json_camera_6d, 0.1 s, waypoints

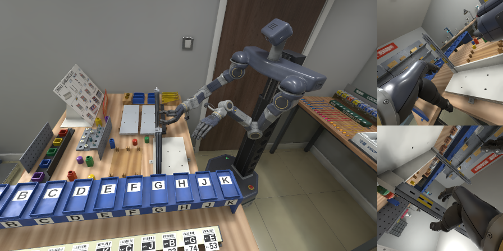R -155 -49 1049, -98 6 -19, 18 64 -75, 69, tips 15 5 124, 24 89 126, 7 89 125, -10 40 65, -21 39 60. L 58 58 988, -41 90 13, 51 10 86, 96, tips 15 12 123, 21 -106 124, 4 -106 125, -13 -107 122, -28 -104 102. Base. Camera 1610, 10 -79 -61
{"right": {"position": [-0.155, -0.049, 1.049], "rotation": [-0.074, 0.767, 0.637, 0.180, 0.639, -0.748], "gripper": 0.069, "thumb": [0.015, 0.005, 0.124], "index": [0.024, 0.089, 0.126], "middle": [0.007, 0.089, 0.125], "ring": [-0.010, 0.040, 0.065], "little": [-0.021, 0.039, 0.060]}, "left": {"position": [0.058, 0.058, 0.988], "rotation": [-0.758, -0.418, 0.501, 0.507, 0.105, 0.855], "gripper": 0.096, "thumb": [0.015, 0.012, 0.123], "index": [0.021, -0.106, 0.124], "middle": [0.004, -0.106, 0.125], "ring": [-0.013, -0.107, 0.122], "little": [-0.028, -0.104, 0.102]}, "base": [0.000, 0.000, 0.000]}

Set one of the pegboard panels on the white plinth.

{"right": {"position": [-0.131, -0.053, 1.051], "rotation": [-0.084, 0.772, 0.630, 0.180, 0.634, -0.752], "gripper": 0.068, "thumb": [0.015, 0.005, 0.124], "index": [0.024, 0.088, 0.126], "middle": [0.007, 0.089, 0.125], "ring": [-0.010, 0.040, 0.065], "little": [-0.021, 0.039, 0.060]}, "left": {"position": [0.058, 0.058, 0.989], "rotation": [-0.758, -0.418, 0.501, 0.507, 0.105, 0.855], "gripper": 0.096, "thumb": [0.015, 0.012, 0.123], "index": [0.021, -0.106, 0.124], "middle": [0.004, -0.106, 0.125], "ring": [-0.013, -0.107, 0.122], "little": [-0.028, -0.104, 0.102]}, "base": [0.000, 0.000, 0.000]}
